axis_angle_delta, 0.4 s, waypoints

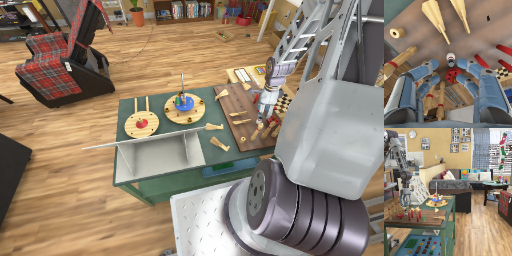R 638 -287 120, -7 -12 -99, 88 -48 0, 34, tips 18 -25 147, 18 25 147, -18 25 147, -18 -25 147. Base. Camera 230 174 703, 55 -13 -82, -22 -98 0

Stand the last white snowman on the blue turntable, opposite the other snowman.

position: 1.2 0.1 -1.8; rotation: -0.07 -0.36 -0.93 1.4; gripper: 3.4; thumb: 0.0 0.0 0.0; index: 0.0 0.0 0.0; middle: 0.0 0.0 0.0; ring: 0.0 0.0 0.0
base: 0.0 0.0 0.0
